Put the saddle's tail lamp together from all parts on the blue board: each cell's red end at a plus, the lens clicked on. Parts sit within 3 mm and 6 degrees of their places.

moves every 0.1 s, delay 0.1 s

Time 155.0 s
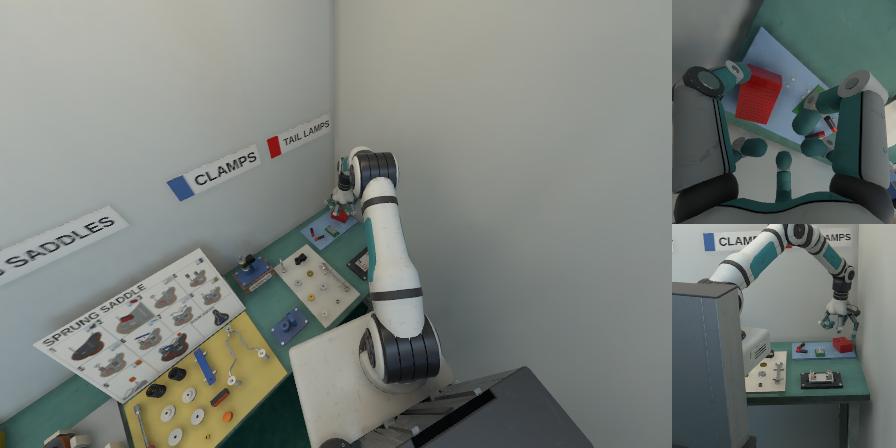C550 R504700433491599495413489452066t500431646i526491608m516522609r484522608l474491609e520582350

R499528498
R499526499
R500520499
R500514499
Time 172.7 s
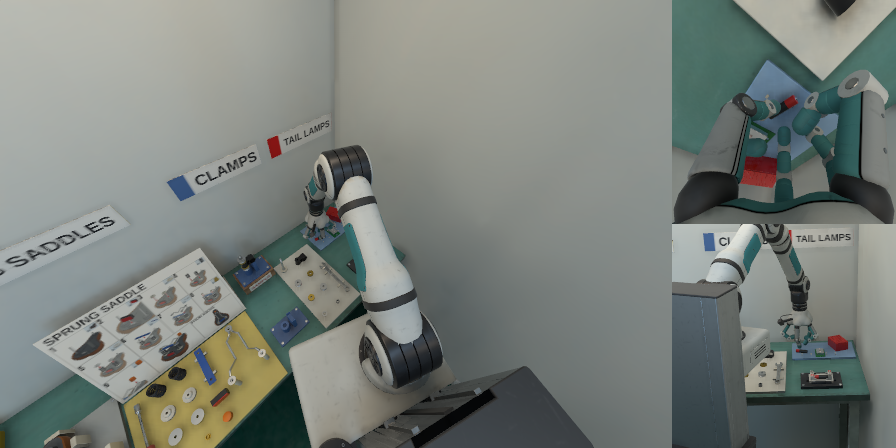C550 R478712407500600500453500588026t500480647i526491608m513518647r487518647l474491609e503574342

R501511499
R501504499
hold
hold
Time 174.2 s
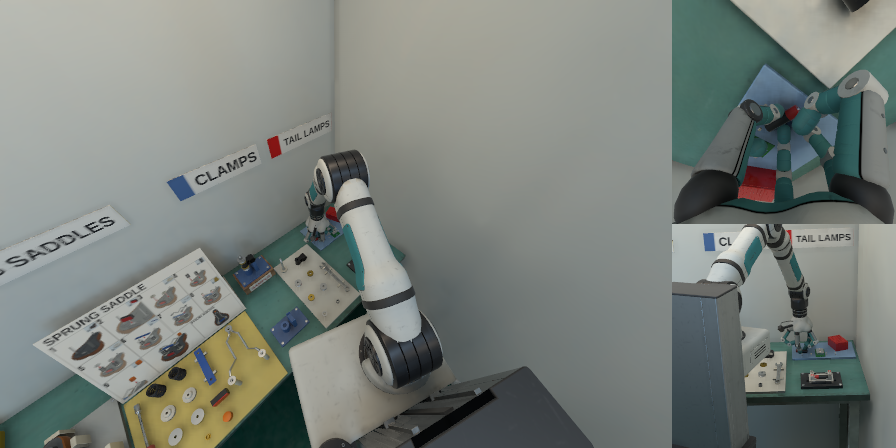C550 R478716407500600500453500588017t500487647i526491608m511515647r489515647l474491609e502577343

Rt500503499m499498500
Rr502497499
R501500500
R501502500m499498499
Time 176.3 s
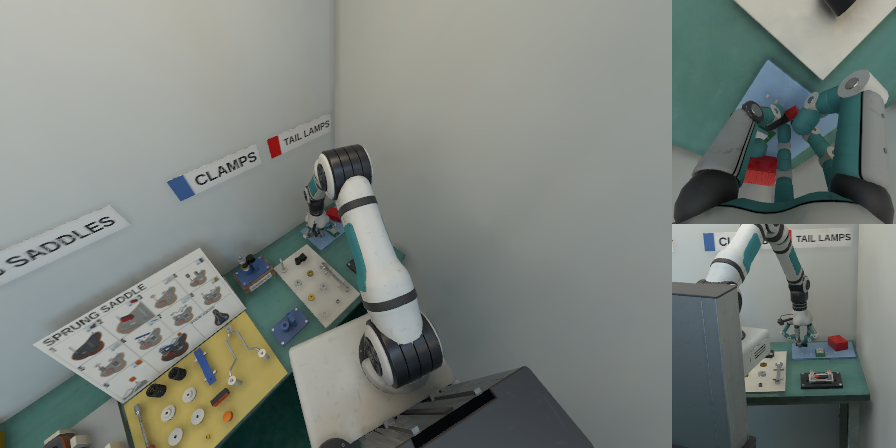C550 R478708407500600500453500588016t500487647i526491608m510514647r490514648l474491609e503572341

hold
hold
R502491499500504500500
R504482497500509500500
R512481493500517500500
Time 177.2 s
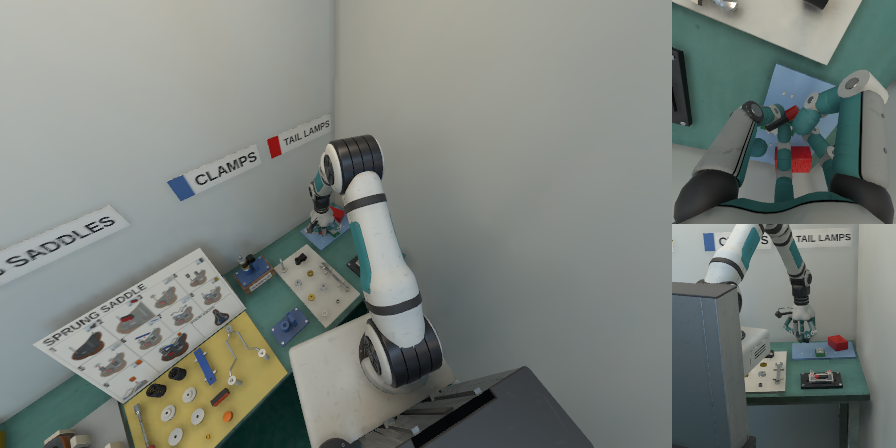C550 R489700401499600501506500600016t500487647i526491608m510514647r490514648l474491609e509562335

R529499484499544500500
R528500485500544500500
R527499485500544500500
R526499485500544500500
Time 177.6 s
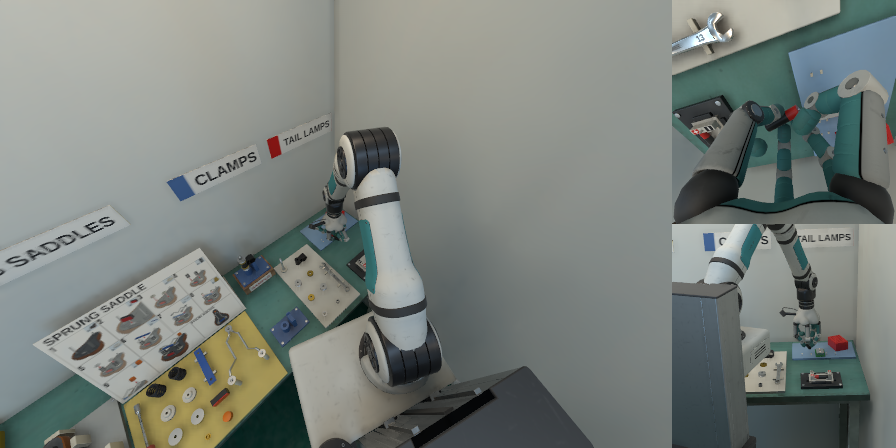C550 R499701396500600500560500580016t500487647i526491608m510514647r490514648l474491609e515558333

R526499485500544500500
R526499485499544500500
R526500485499544500500
R527500485500544499500
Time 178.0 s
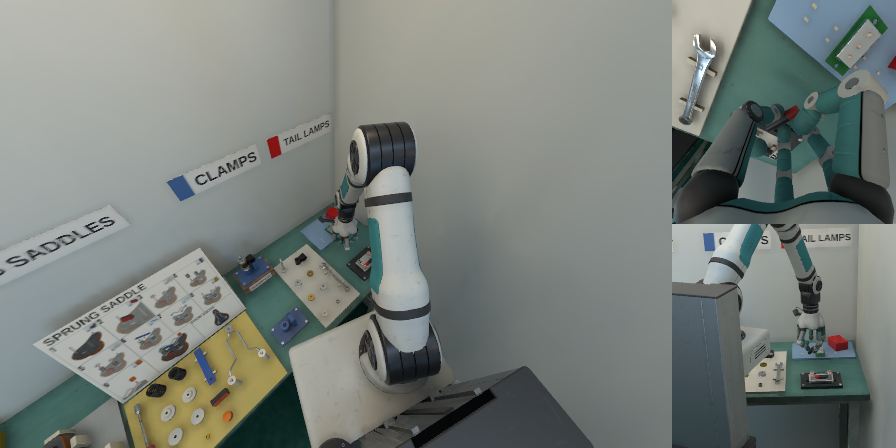C550 R510700389499600500597501526016t500487647i526491608m510514647r490514648l474491609e521554330

R529499484500544499500
R529499483500543500500
R530501484500541500500
R527505485500536500500
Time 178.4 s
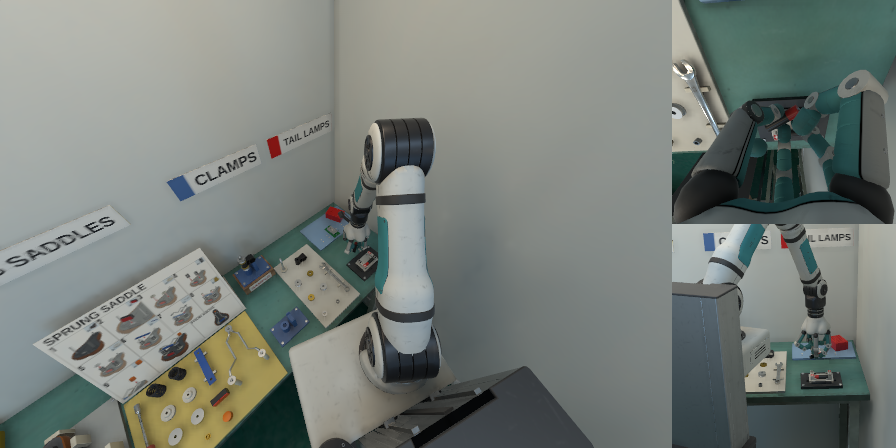C550 R524701382500600500589500455016t500487647i526491608m510514647r490514648l474491609e527552328

R522509487500529500500
R514514492500519499500
R506515496500511499500
R502510499
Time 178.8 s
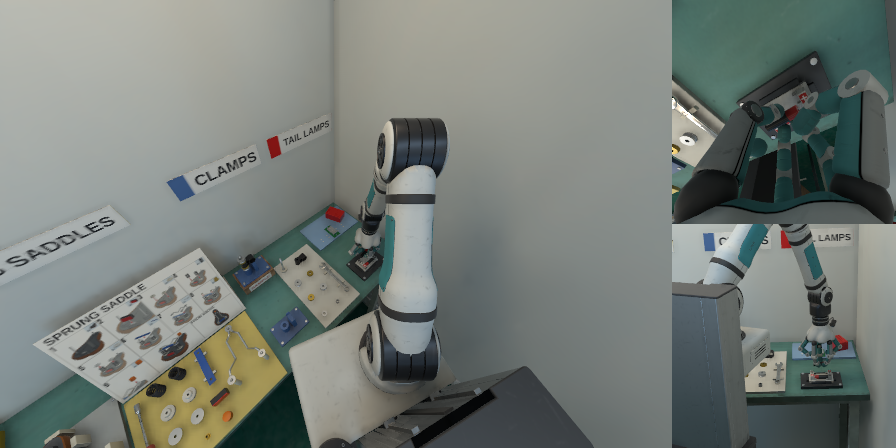C550 R530706378500600500571500430016t500487647i526491608m510514647r490514648l474491609e530554331

R501503499
hold
hold
R500500499
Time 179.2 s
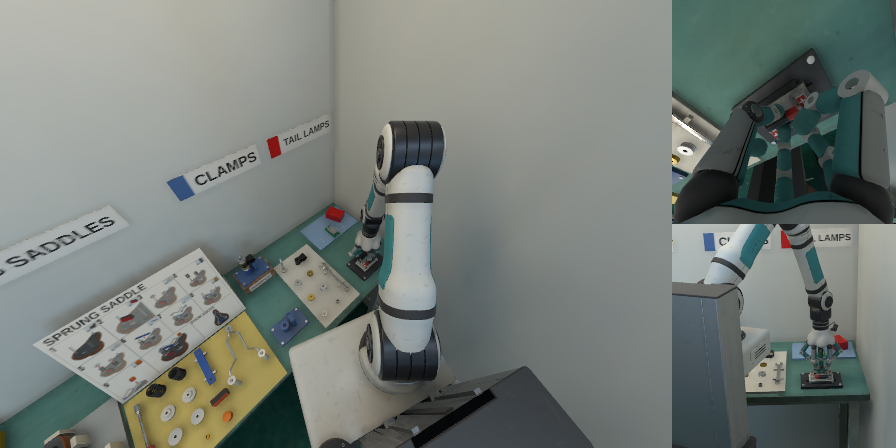C550 R531707378500600500570500429016t500487647i526491608m510514647r490514648l474491609e530554331

hold
hold
hold
R501500499504501497500
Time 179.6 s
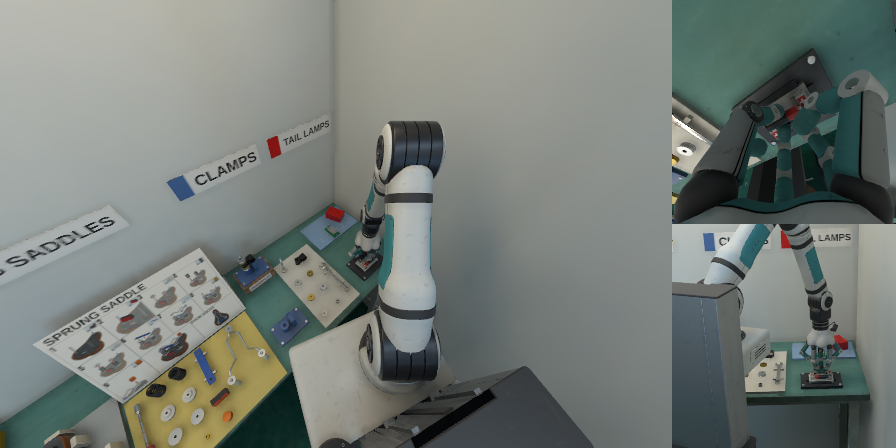C550 R531708378501600501570500428016t500487647i526491608m510514647r490514648l474491609e530554331

R501501499507502493500
R500502499506502495500
R499502499
R500503498
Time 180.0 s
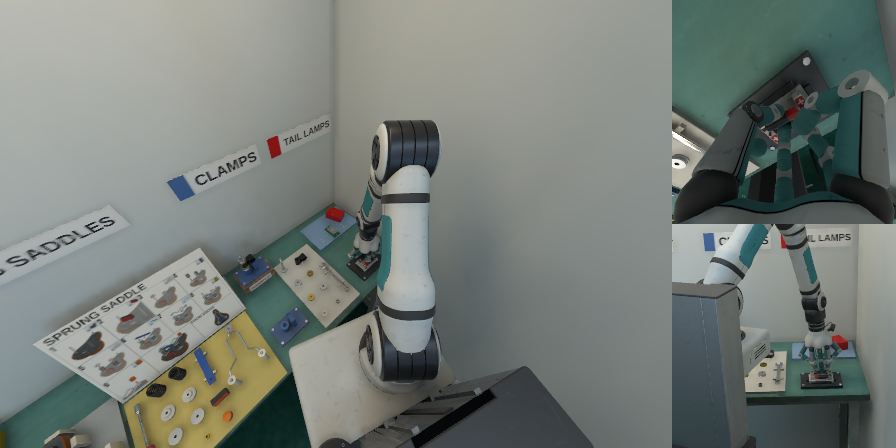C550 R531709378507600507568501427016t500487647i526491608m510514647r490514648l474491609e528554331

R499504497
R500505498498500501500
R501506500497499503500
R502506501495500505500
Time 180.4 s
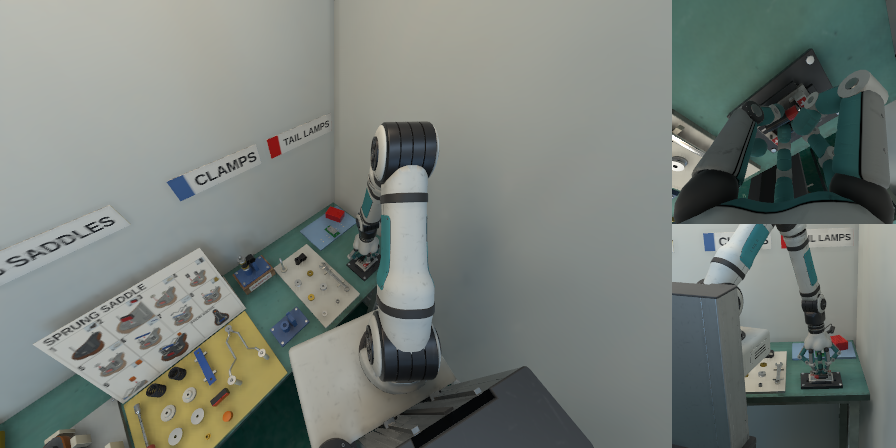C550 R531711378505600505569500427016t500487647i526491608m510514647r490514648l474491609e528556333

R502505501495500506500
R501503500496500505500
R501501500
Rm501500500
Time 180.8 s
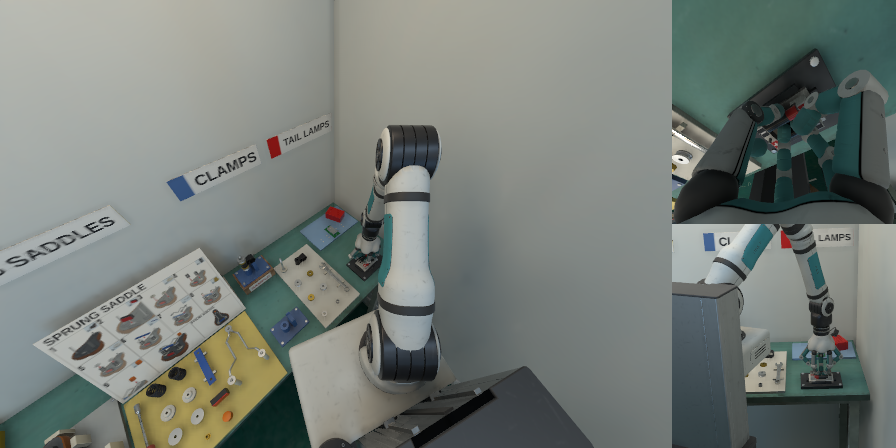C550 R531713378499600499568500427015t500487647i526491608m509514647r490514647l474491609e530558335

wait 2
R501501499t500498500m500500501r498501500
hold
Rt500498500
R500501499t500498500m501500500
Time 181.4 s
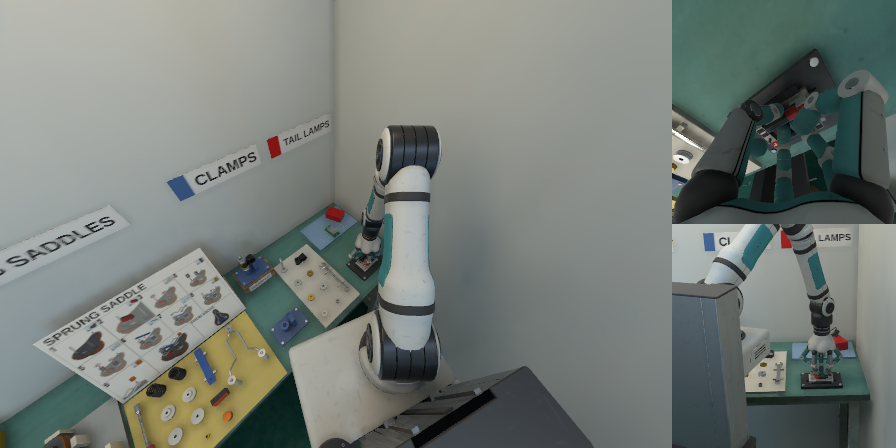C550 R531713378499600499568500427016t500485647i526491608m508513647r489514647l474491609e531558335

Rt500498500m502501500r499502500
Rt500498500m503501500r500502500
R500501499t500498500
Rt500498500m504501501r500503500
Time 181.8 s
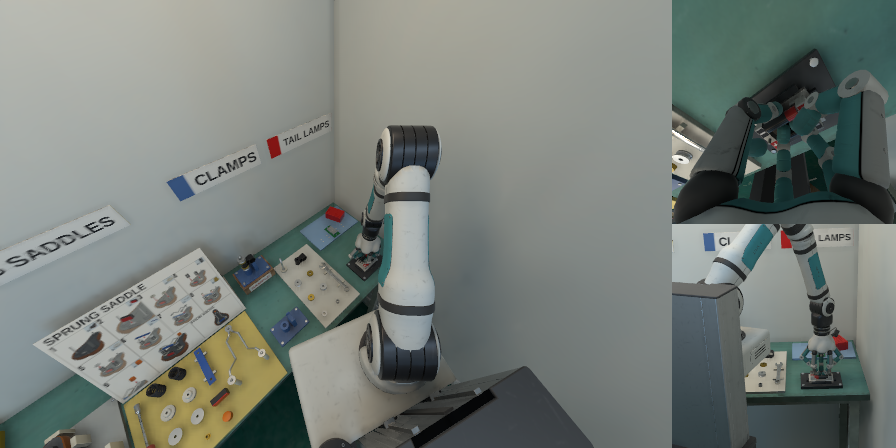C550 R531713378499600499568500427017t500483647i526491608m509514646r490514646l474491609e531558335

Rt500498500m503500501r500503501
Rt500498500m502498500
Rt500498500m501497500
Rt500498500r499502501
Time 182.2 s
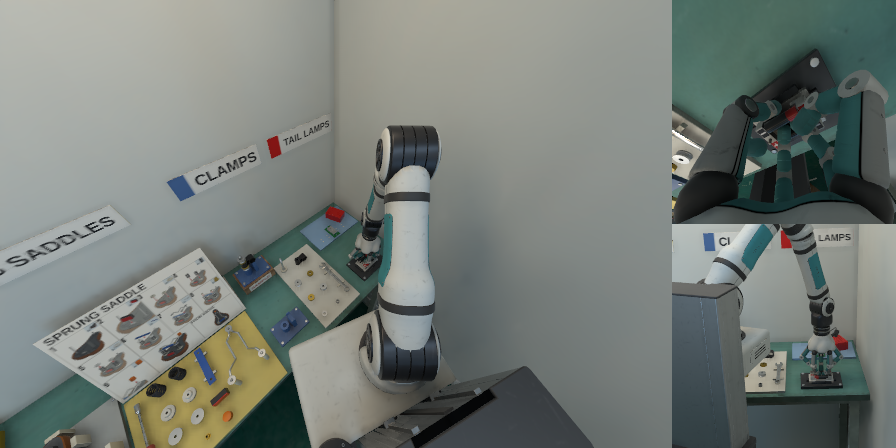C550 R531713378499600499568500427019t500480647i526491608m509513646r490514646l474491609e531558335

R500498499t500497500m501498501r499503502
R500487500t500497500m501499502r498503502
R499474501500497501500r497504503
R492468508500489500500r499501501
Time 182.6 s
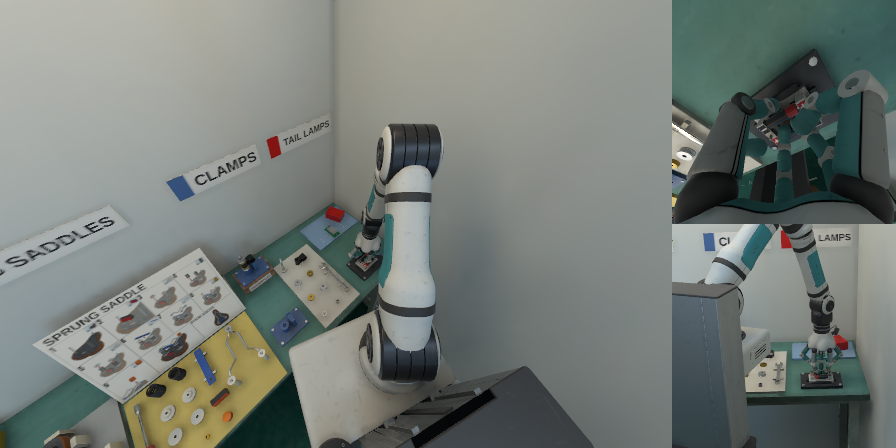C550 R530706379498600499571501430024t500477647i526491608m510513648r488517648l474491609e530555331

R485471516500479500500m500501499r500499499
R477482526500469500500t500501500m500502499r501498498
R473492531500463500500m501502499r501498499
R471497532501460500500
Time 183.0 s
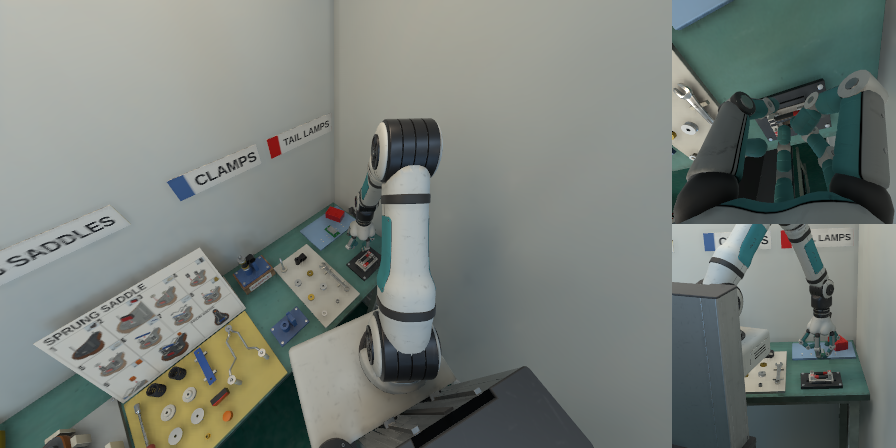C550 R521699389499600498593500464023t500477647i526491608m510514647r489516647l474491609e525554331

R472498532501459500500
R473498531501459500500
R473498530501459500500
R473498530501461500500
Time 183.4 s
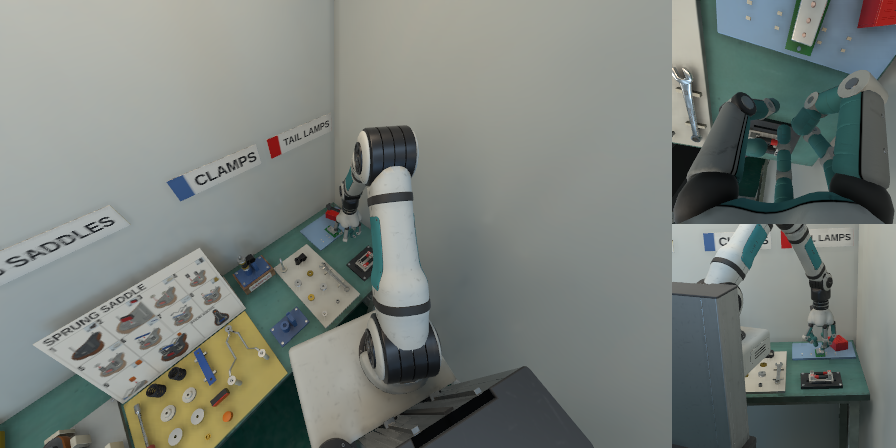C550 R509699403500600499597500525023t500478647i526491608m511514647r489515647l474491609e519560336

R474499530501465501500
R476499527501471501500
R479498524501477500500
R483498519501485500500
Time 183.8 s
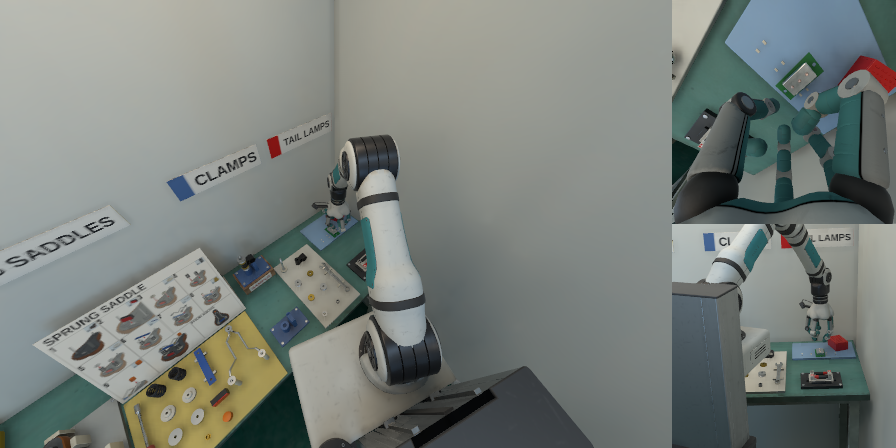C550 R498698415500600500576500565023t500478647i526491608m511514647r489515647l474491609e514567341

R487499515500492501500
R493499508500497501500
R498499502
R501498500501500500500
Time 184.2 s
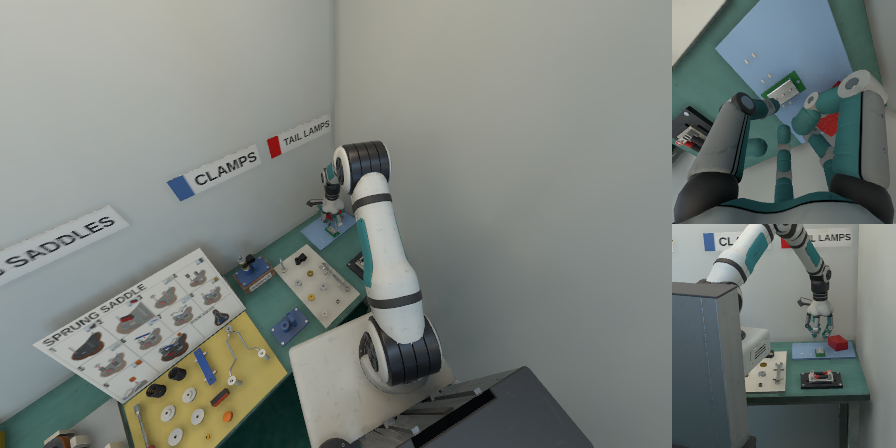C550 R495698419500600500571500570023t500478647i526491608m511515647r489515647l474491609e513571343

hold
R501499499t500490499m504506500r496506500
hold
Rm504506499r496506499
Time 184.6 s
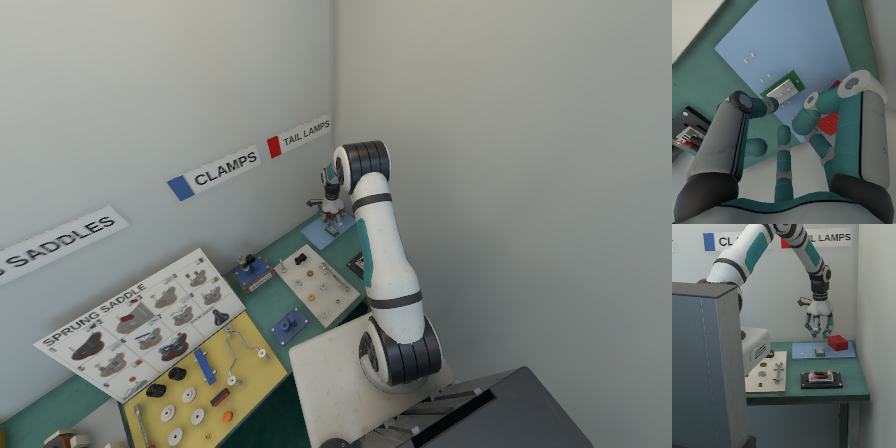C550 R495698420500600500571500570033t500471646i526491608m513518646r487519647l474491609e513570343

Rt500497500m505507500r495507500
Rm505507500r495506500
hold
hold
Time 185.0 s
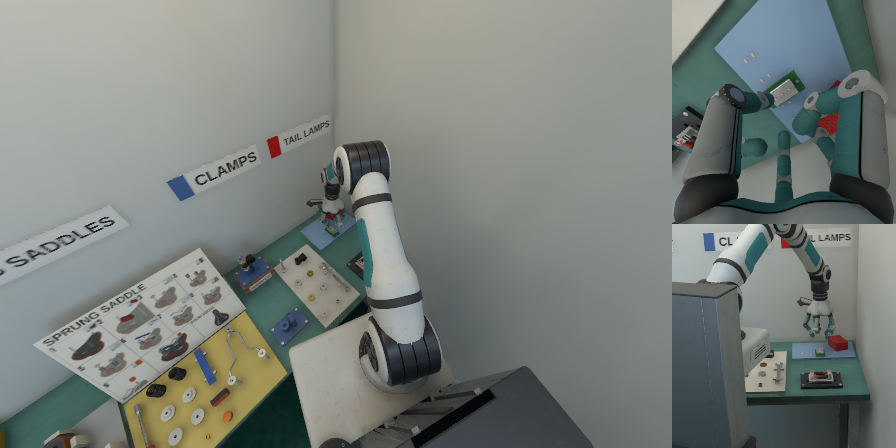C550 R495698420500600500571500570048t500468646i526491608m519526646r481526647l474491609e513570342

hold
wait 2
R500516499
R500532499
R500537499
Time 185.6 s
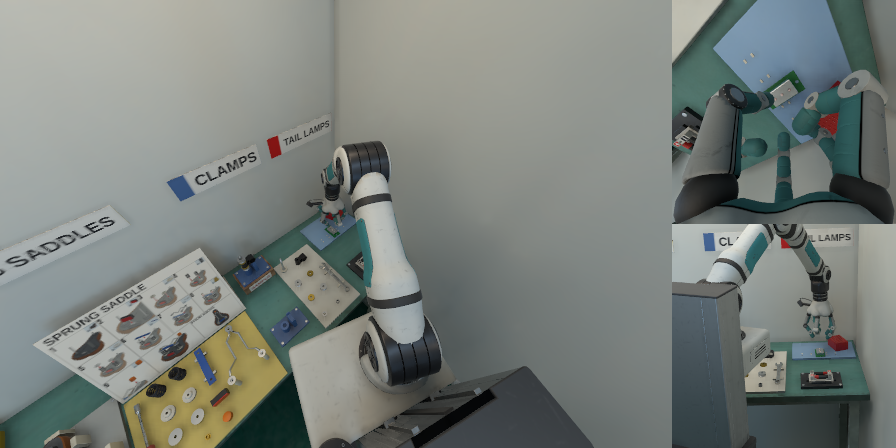C550 R495705420500600500571500570049t500468646i526491608m519526646r481526647l474491609e512575345

R500530499
R501521498
R501512499
hold
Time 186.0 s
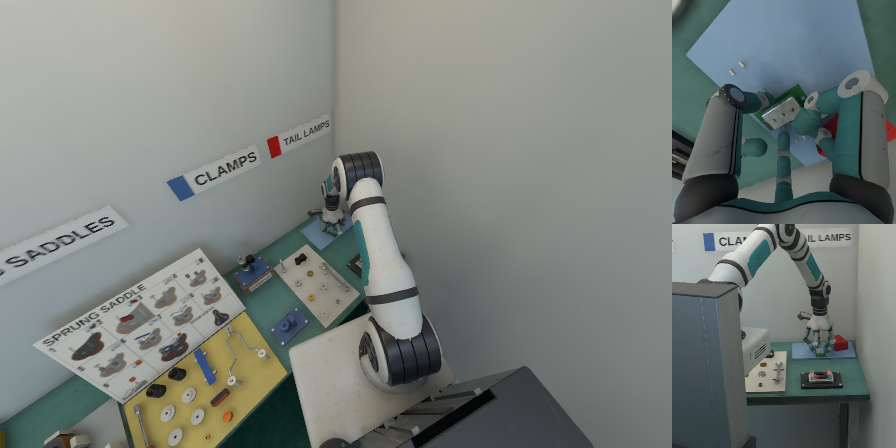C550 R495715419500600500571500570049t500468646i526491608m519526646r481526647l474491609e511581348

hold
R501500499r500501500
hold
Rt500506501m498497501
Rr503497501
Rt500507500m498497501
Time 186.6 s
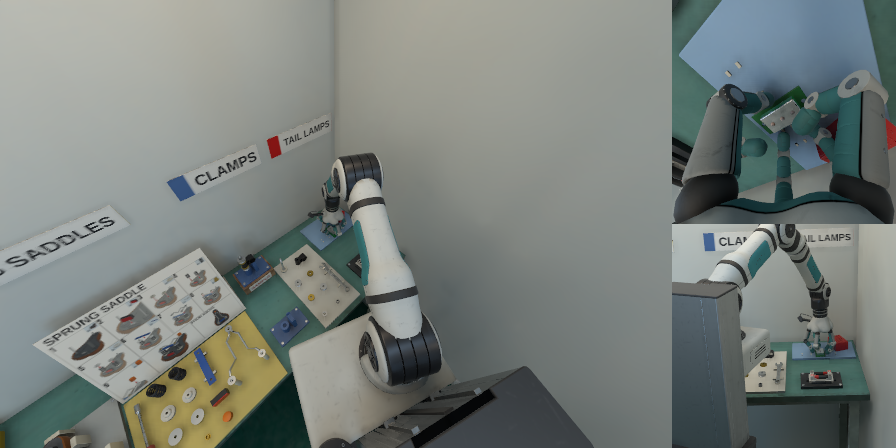C550 R495716419500600500571500570046t500470647i526491608m518525647r481526646l474491609e511581348

Rt500506499m498497501
Rm498497501
Rm497496500
Rm497495499
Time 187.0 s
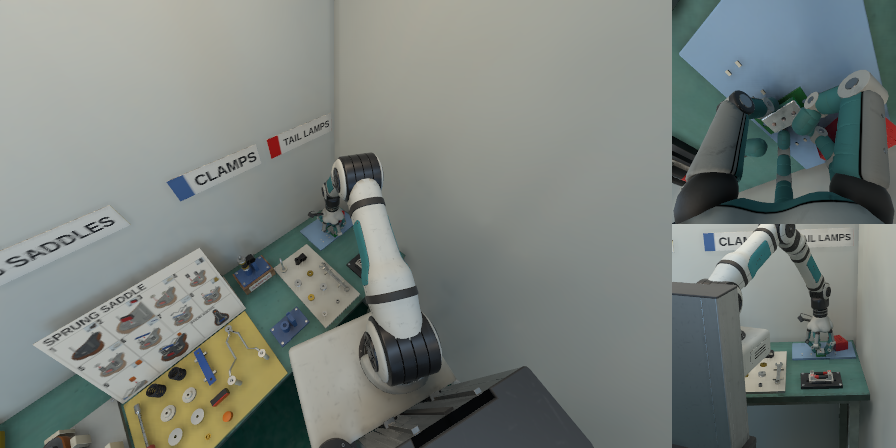C550 R495715420500600500571499570037t500477647i526491608m516522649r483523647l474491609e511581348

Rt500502500m496494498
Rr501500500
Rt500504500m498496499
Rt500505499
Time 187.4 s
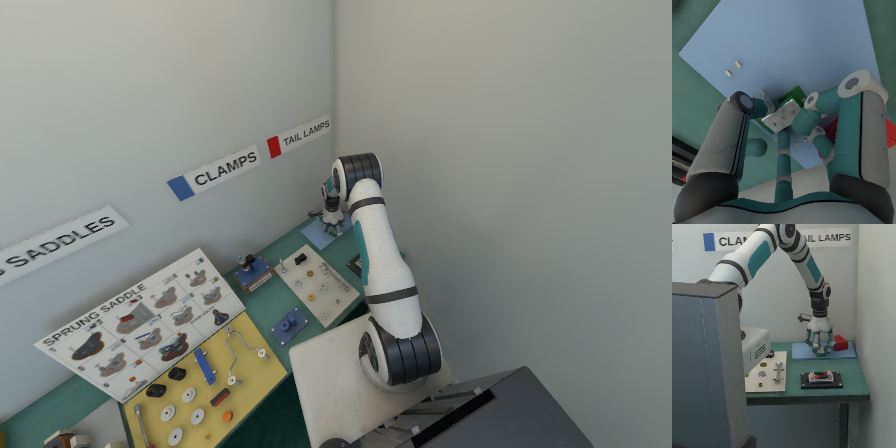C550 R495715420500600500571500570035t500477648i526491608m514521649r483523647l474491609e511581348

Rt500505498m499496499
Rt500505496r500499500
R500499499t500500499
R500489499t500499499
R501477499499499500500
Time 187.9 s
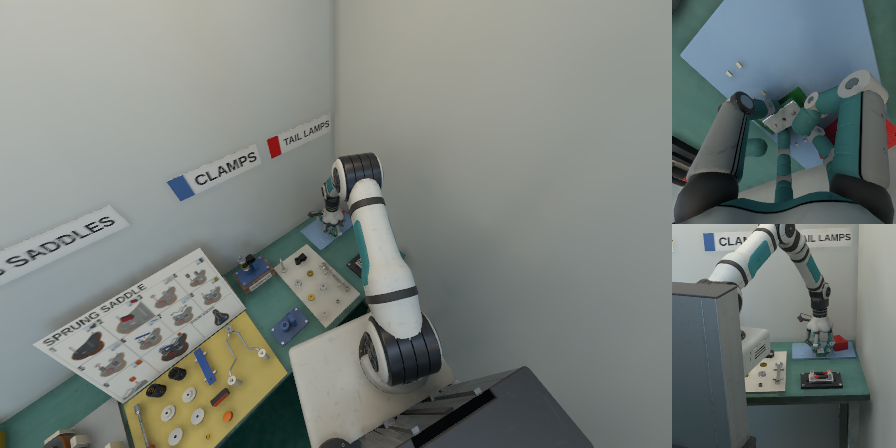C550 R495714419500600500571500570035t500477647i526491608m515520648r483523647l474491609e511580348

R505467495500493500500
R512466487500484500500
R521474476500474500500t500503500
R530486466500467500500
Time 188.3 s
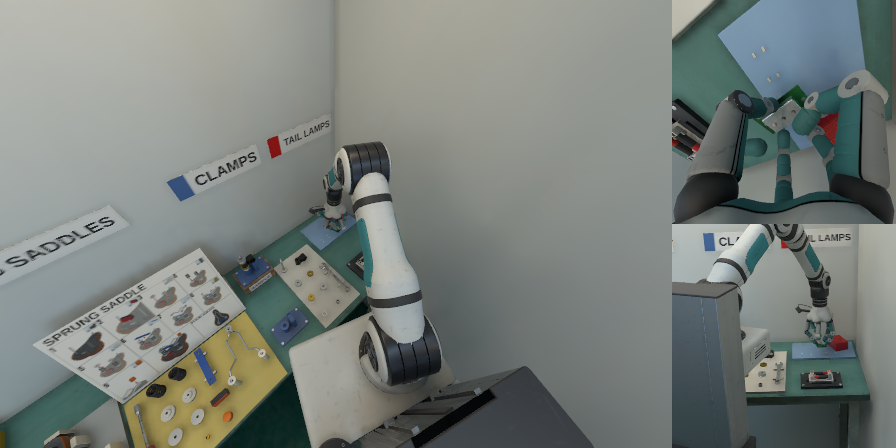C550 R501701412500600500547499588034t500477647i526491608m515519648r483523647l474491609e514568341

R534495462499461500500
R535499461499458500500
R535500460500456500500
R535499460500456499500
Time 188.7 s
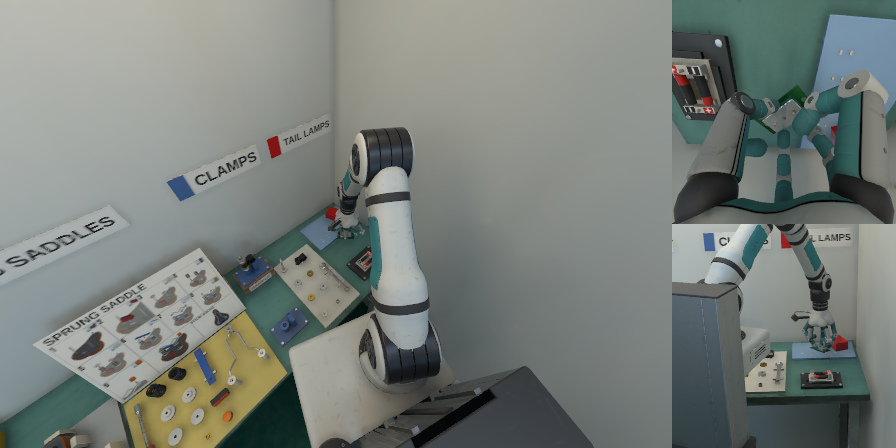C550 R514700397499600500494500600034t500477647i526491608m515519648r483523647l474491609e522557334

R534499461500459499500
R532500463499463500500
R529502467499470500500
R524504472500476499500
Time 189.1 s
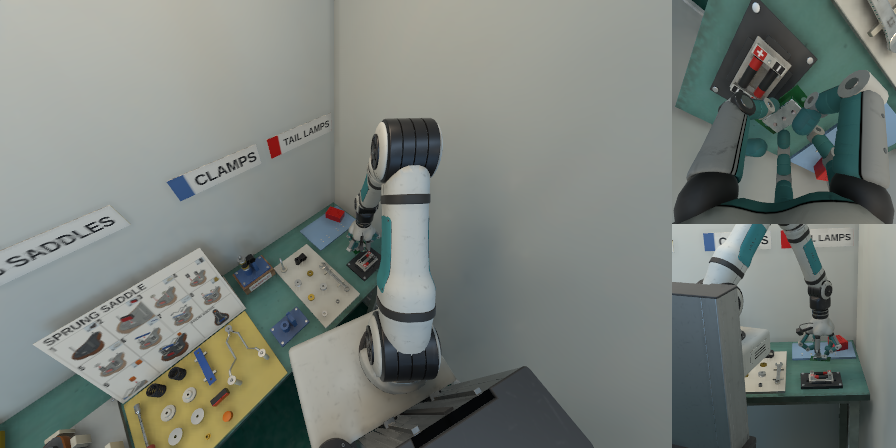C550 R529701380499600500440499580034t500477647i526491608m515519648r483523647l474491609e528551328

R516508481500484499500
R509511490500492500500
R504509495500497500500
R502504497
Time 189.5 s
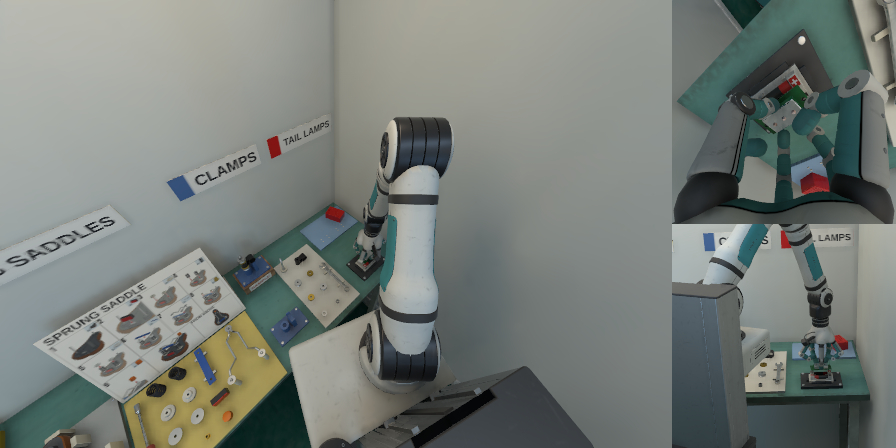C550 R532705376499600500431499572034t500477647i526491608m515519648r483523647l474491609e531552328

R501501498
hold
hold
hold
R501501499501504500500
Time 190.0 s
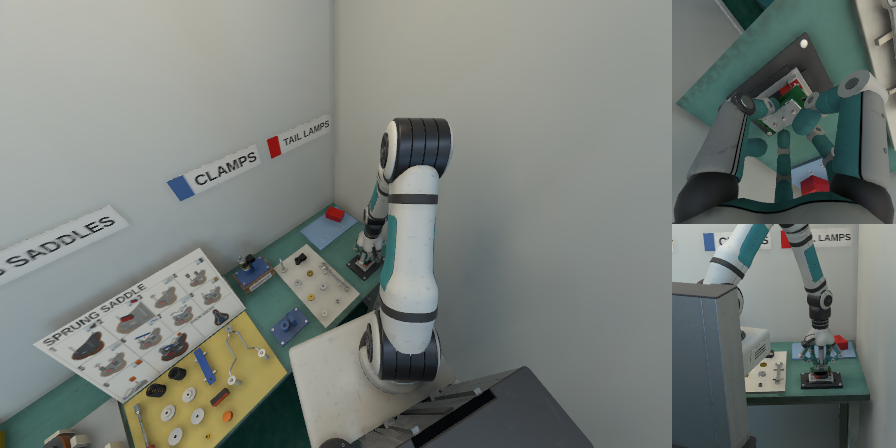C550 R532705376500600500431499572034t500477647i526491608m515519648r483523647l474491609e531552328

R502503498502507500500
R502504498
R501504499501502500500
R501505499
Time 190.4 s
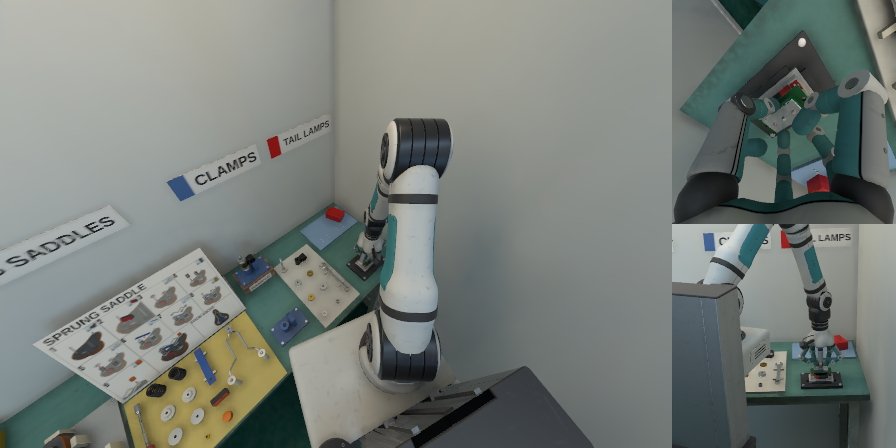C550 R533707375500600502435498576034t500477647i526491608m515519648r483523647l474491609e531553329

R500505499500500500500
R500503499
R501502499
R501501499
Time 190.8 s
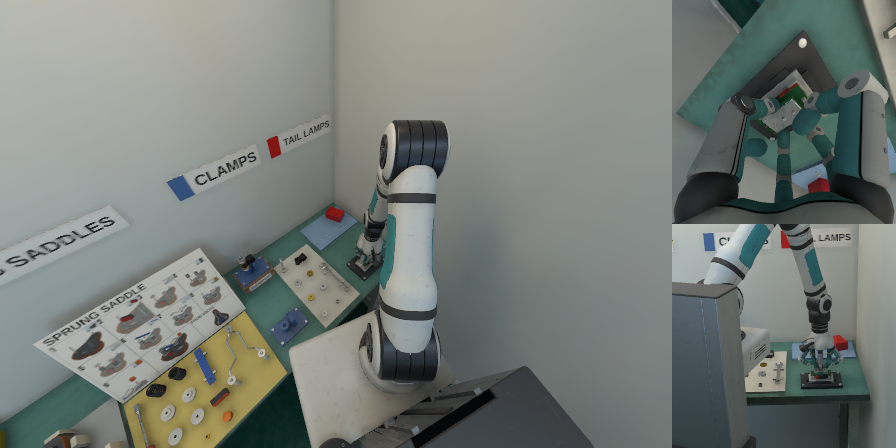C550 R532709375500600502436498576034t500477647i526491608m514519648r483523647l474491609e531554330

Rt500501499
Rt500502498
hold
Rt500503498
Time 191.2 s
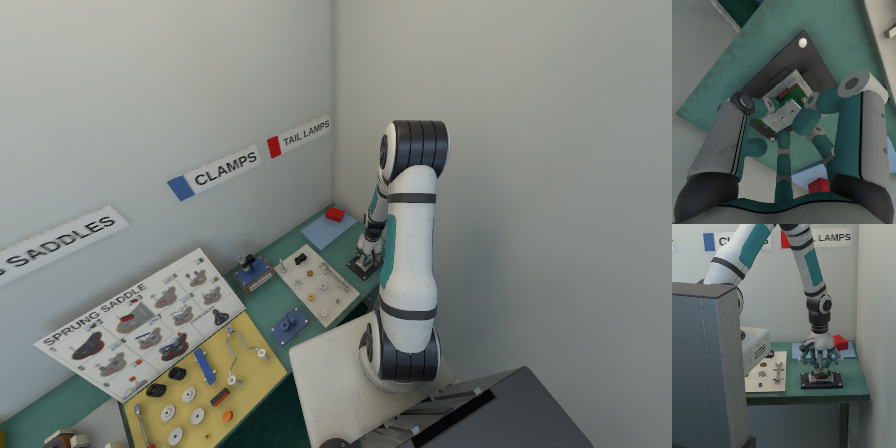C550 R533709376500600502436498577034t500477647i526491608m515519648r483523647l474491609e531554331

Rt500504498
Rt500497499m502502500r499503499
hold
Rt500496499m502502500r498502499
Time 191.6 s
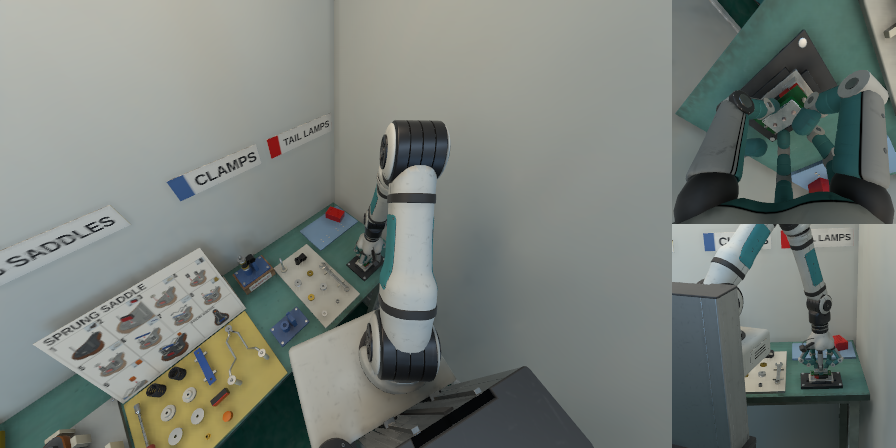C550 R533709376500600502436498577037t500475645i526491608m515519647r483524646l474491609e531554331

Rt500496499m502502500r498502499
Rt500494500m502502500r498503500
Rt500493501m502503500r498503500
Rt500492501r497504500
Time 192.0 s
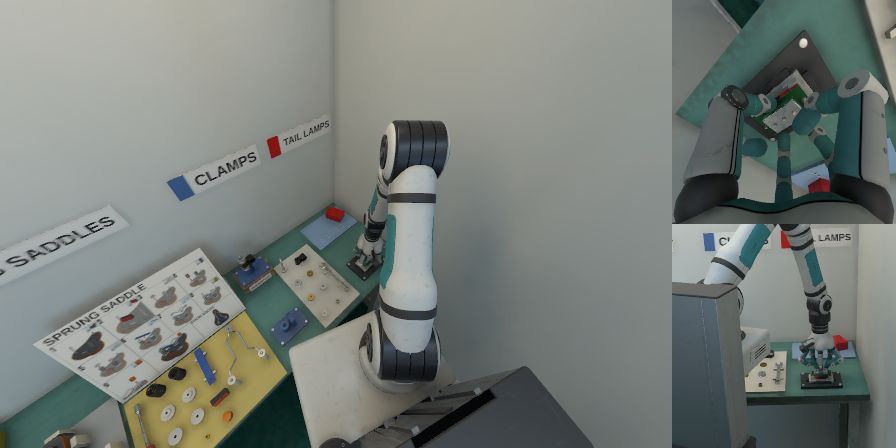C550 R533709375500600502436498577044t500469645i526491608m516521647r481527646l474491609e531554331

Rt500492501m501503500r497504500
Rt500492501m501503500r497504501
Rt500492501m501503500r497504501
Rt500492501m502502499r497504501
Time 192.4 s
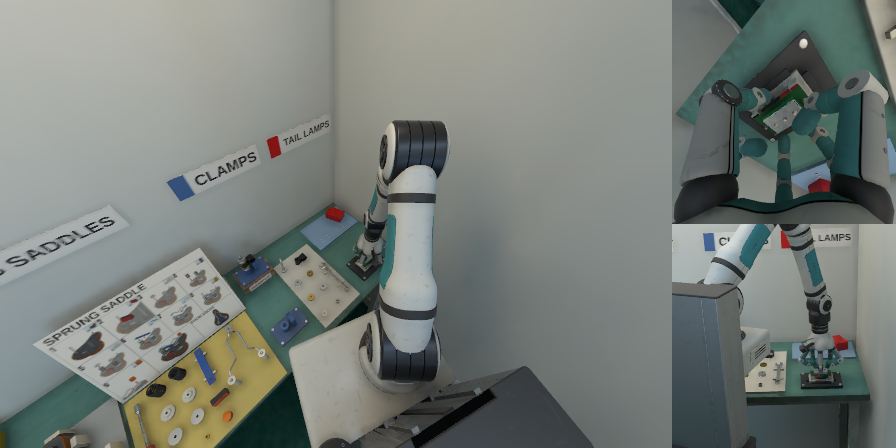C550 R533709375500600502436498576055t500460646i526491608m517524647r478531646l474491609e531554331

Rt500492500m502502499r497504500
Rm502502499
R500497499m506509501r496506500
R500485501500501500500m507510501
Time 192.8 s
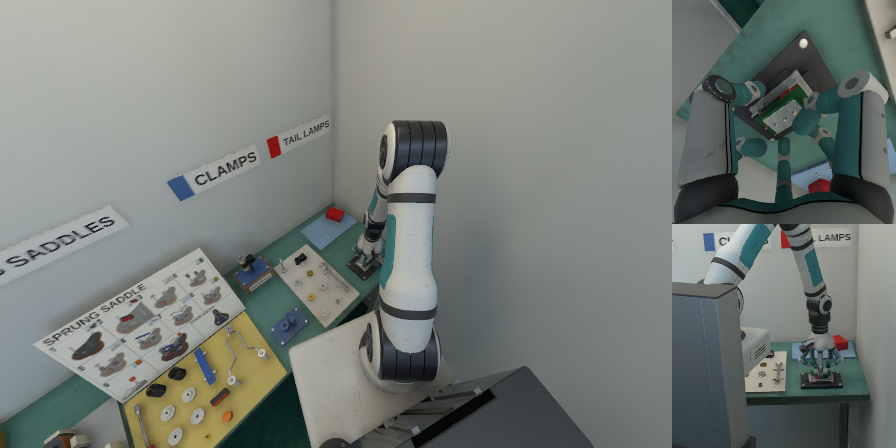C550 R533709375500600502436498577068t500451646i526491608m520527646r474536647l474491609e531554330

R498474505500504500500m507510501r497504500
R491473518500509500500m506508500
R483480533500515500500
R476489546499521500500
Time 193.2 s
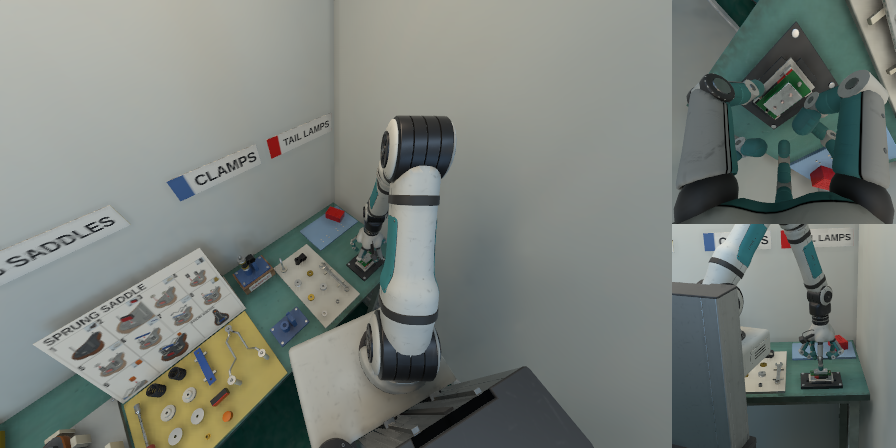C550 R529699384500600502447498584080t500451646i526491608m528538647r471540647l474491609e529551327

R473496552499525501500
R473498555500528501500
R473498555500530501500
R473498554500531501500
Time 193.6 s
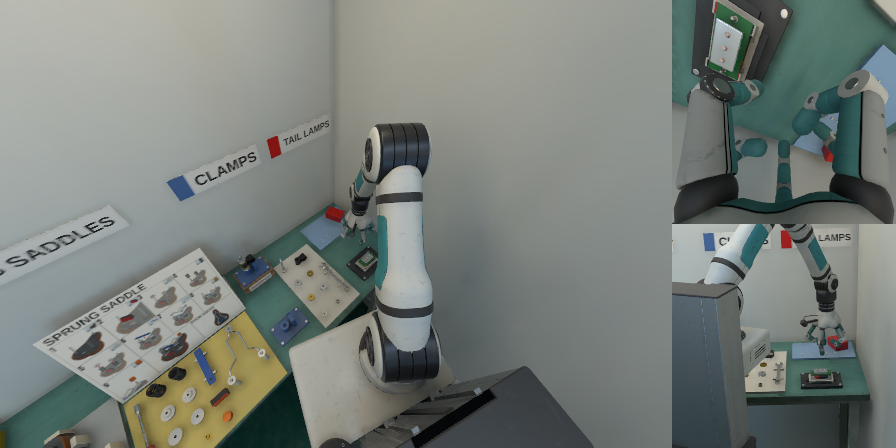C550 R518698404501600501479499598082t500451646i526491608m529539647r471540647l474491609e523561337

R473498553500531501500
R473498552500528501500
R475498550501525500500
R478498544501520500500
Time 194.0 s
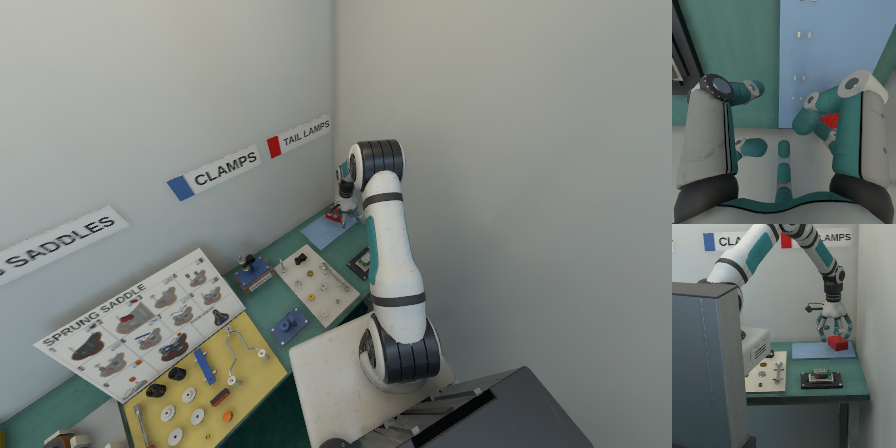C550 R507697427500600499523501597082t500451646i526491608m529539647r471540647l474491609e518576347

R482498537501515501500
R487498528501509501500
R491498519501505500500
R495499510
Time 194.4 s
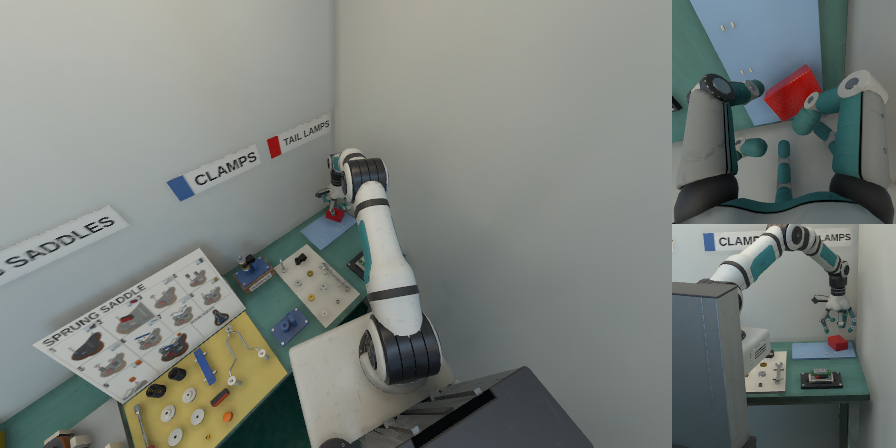C550 R500697442500600499542501591082t500451646i526491608m529539647r471540647l474491609e515590352

R498499504
R499499501
R500499501
hold
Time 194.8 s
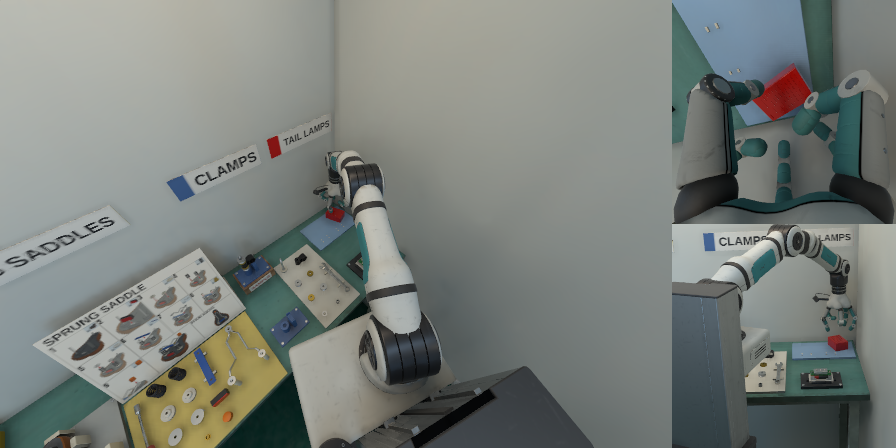C550 R498697444500600500543500590082t500451646i526491608m529539647r471540647l474491609e514591353

R501499499
hold
hold
R501516498
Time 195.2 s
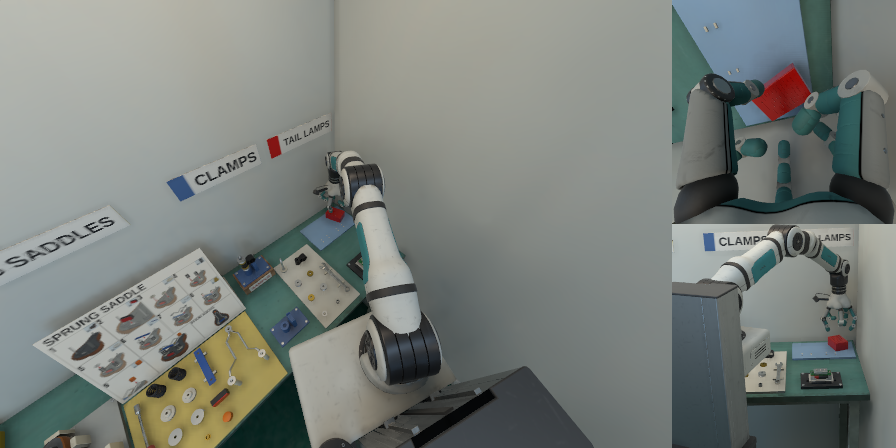C550 R498697445500600500543500590082t500451646i526491608m529539647r471540647l474491609e514591353

R502532498500500501500
R502537497
R501529499
R500520499
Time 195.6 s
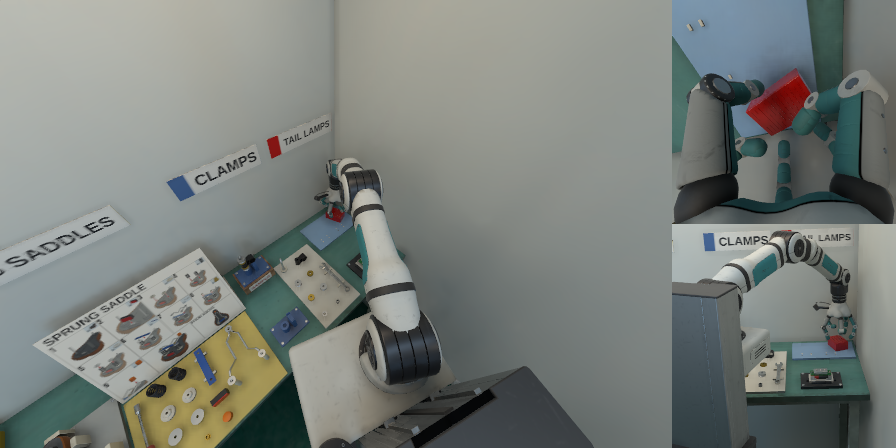C550 R499710444500600499543501590082t500451646i526491608m529539647r471540647l474491609e514600355

R500512499
R501505499
hold
hold
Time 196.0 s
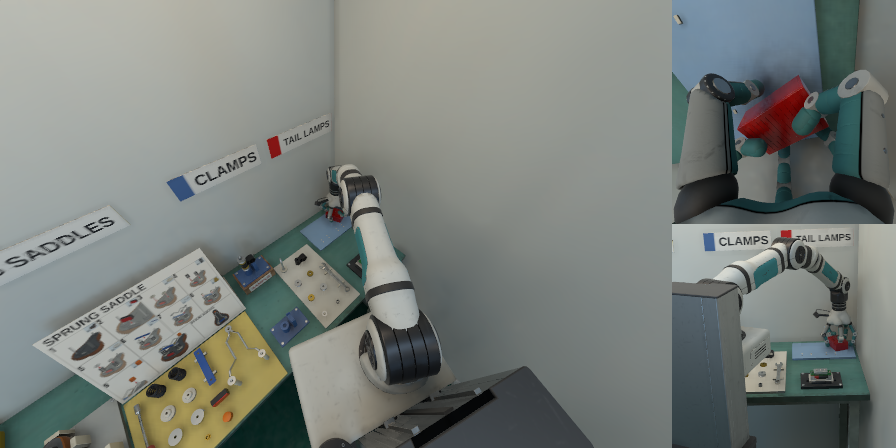C550 R499715444500600500543500590082t500451646i526491608m529539647r471540647l474491609e514602356

hold
Rt500509501m497496501r503496501
hold
Rt500509500m497496500r503495500
Rt500506499m496495500r504495500
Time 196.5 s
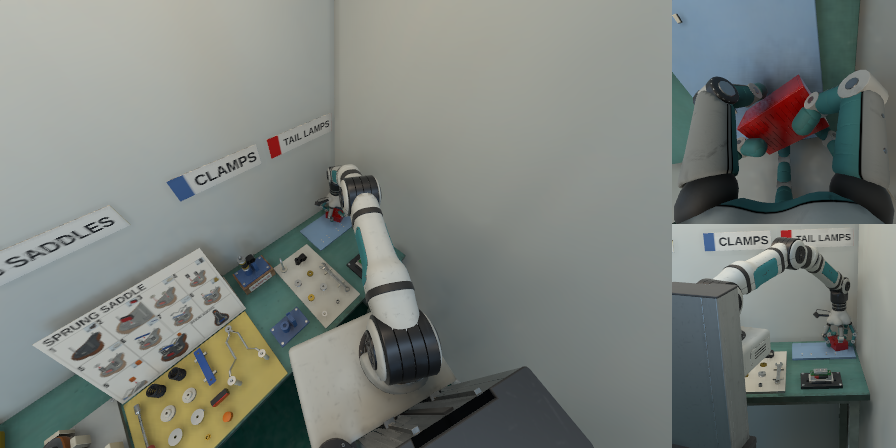C550 R499715444500600500543500590072t500459647i526491608m527536647r473537648l474491609e514602356

Rm496495499r504494499
Rt500502500m496495500r504495500
Rt500501500m496495499r504495499
Rt500502500m496495499r504495499
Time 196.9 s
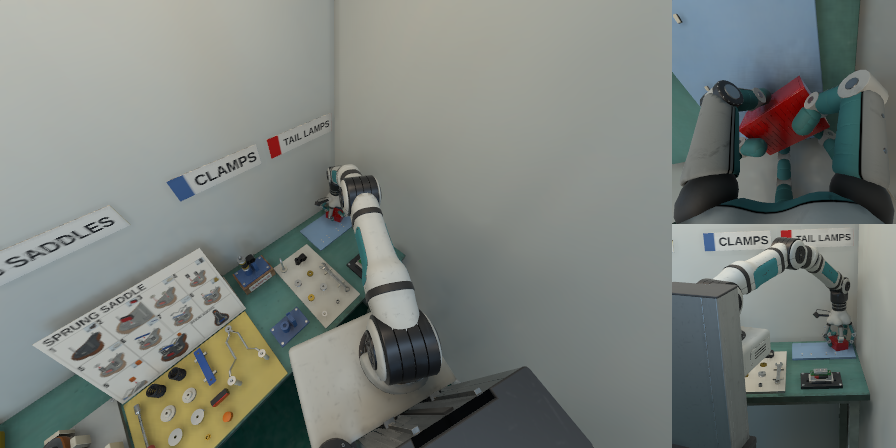C550 R499715444500600500543500590061t500462647i526491608m522531647r478531647l474491609e514602356

Rt500504500m496494499r504494499
Rt500506499m496494499r504494498
Rt500507498m496494498r504493498
Rt500509497m495493498r505492497
R500497498t500509496m497494498r503494498
R500488498t500510496
R501477499
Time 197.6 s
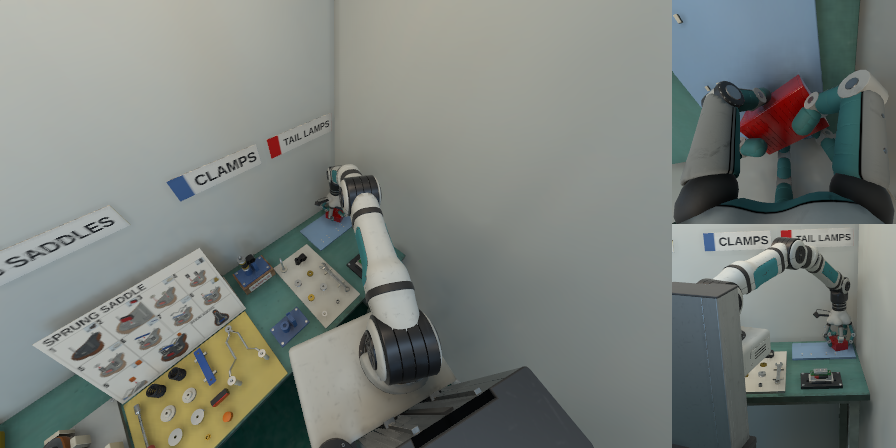C550 R499714444500600500543500590058t500462647i526491608m521530647r478530647l474491609e514601355

R503467496500496500500t500511496
R506463489500491500500
R512470475500486500500
R519481461500482500500
